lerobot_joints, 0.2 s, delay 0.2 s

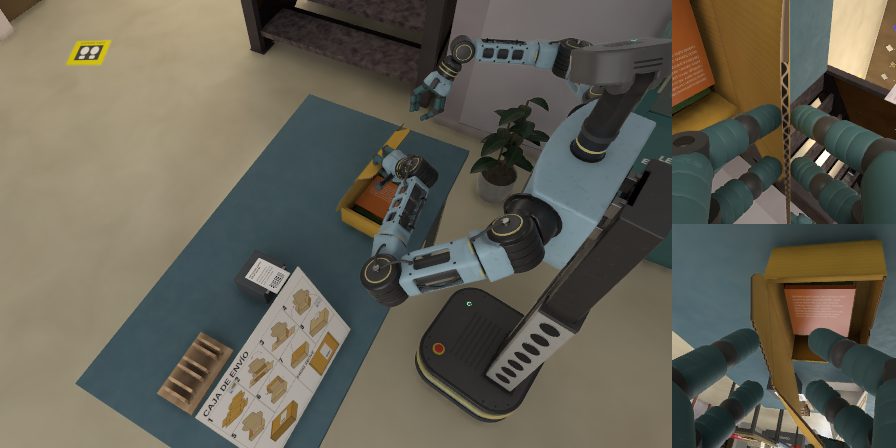R joints 59 58 -63 94 96 -64 -149, 541 -205 1046, 21 52 -83, -98 11 -18, 28, tips 19 -22 131, 19 22 131, -19 22 131, -19 -21 131. L joints 55 44 -76 124 20 -64 -103, 511 43 1058, 71 -33 -62, 66 1 75, 4, tips 18 11 131, 19 -9 131, -19 -9 130, -19 12 131. Torso joints 817. Base. Camera 35 805 2121, 36 -41 -84, -78 -62 -4
{"right_j1.pos": 59.1, "right_j2.pos": 58.2, "right_j3.pos": -62.8, "right_j4.pos": 94.2, "right_j5.pos": 95.7, "right_j6.pos": -64.4, "right_j7.pos": -149.4, "right_grip.pos": 25, "right_thumb_x.pos": 18.6, "right_thumb_y.pos": -21.8, "right_thumb_z.pos": 131.0, "right_index_x.pos": 18.6, "right_index_y.pos": 22.0, "right_index_z.pos": 130.8, "right_middle_x.pos": -18.6, "right_middle_y.pos": 21.7, "right_middle_z.pos": 130.7, "right_ring_x.pos": -18.6, "right_ring_y.pos": -21.3, "right_ring_z.pos": 130.6, "left_j1.pos": 55.2, "left_j2.pos": 43.6, "left_j3.pos": -76.3, "left_j4.pos": 123.6, "left_j5.pos": 20.2, "left_j6.pos": -63.6, "left_j7.pos": -102.9, "left_grip.pos": 4, "left_thumb_x.pos": 18.3, "left_thumb_y.pos": 11.4, "left_thumb_z.pos": 130.7, "left_index_x.pos": 18.6, "left_index_y.pos": -9.0, "left_index_z.pos": 130.7, "left_middle_x.pos": -18.6, "left_middle_y.pos": -8.7, "left_middle_z.pos": 130.5, "left_ring_x.pos": -18.6, "left_ring_y.pos": 11.9, "left_ring_z.pos": 130.9, "t1.pos": 816.8, "forward.pos": 0.0, "left.pos": 0.0, "turn_left.pos": 0.0}

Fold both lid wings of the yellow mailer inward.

{"right_j1.pos": 59.1, "right_j2.pos": 58.2, "right_j3.pos": -62.8, "right_j4.pos": 94.2, "right_j5.pos": 95.7, "right_j6.pos": -64.4, "right_j7.pos": -149.4, "right_grip.pos": 25, "right_thumb_x.pos": 18.6, "right_thumb_y.pos": -22.0, "right_thumb_z.pos": 130.4, "right_index_x.pos": 18.6, "right_index_y.pos": 22.3, "right_index_z.pos": 130.9, "right_middle_x.pos": -18.6, "right_middle_y.pos": 22.0, "right_middle_z.pos": 130.8, "right_ring_x.pos": -18.6, "right_ring_y.pos": -21.6, "right_ring_z.pos": 130.7, "left_j1.pos": 57.1, "left_j2.pos": 43.2, "left_j3.pos": -75.1, "left_j4.pos": 122.6, "left_j5.pos": 26.7, "left_j6.pos": -64.5, "left_j7.pos": -104.6, "left_grip.pos": 25, "left_thumb_x.pos": 18.3, "left_thumb_y.pos": 22.4, "left_thumb_z.pos": 130.7, "left_index_x.pos": 18.6, "left_index_y.pos": -22.0, "left_index_z.pos": 130.7, "left_middle_x.pos": -18.6, "left_middle_y.pos": -21.7, "left_middle_z.pos": 130.5, "left_ring_x.pos": -18.6, "left_ring_y.pos": 22.2, "left_ring_z.pos": 131.1, "t1.pos": 816.8, "forward.pos": 0.0, "left.pos": 0.1, "turn_left.pos": 0.0}
